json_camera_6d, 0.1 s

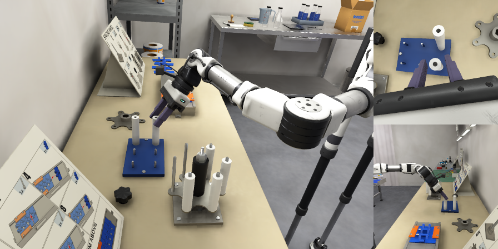R -97 -17 857, -62 76 21, -36 -51 78, 38. Camera 546, 7 -85 -52
{"arm": {"position": [-0.097, -0.017, 0.857], "rotation": [-0.699, -0.408, -0.587, -0.358, -0.511, 0.782], "gripper": 0.038}}

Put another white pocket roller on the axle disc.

{"arm": {"position": [-0.097, -0.016, 0.858], "rotation": [-0.699, -0.408, -0.587, -0.357, -0.512, 0.781], "gripper": 0.000}}
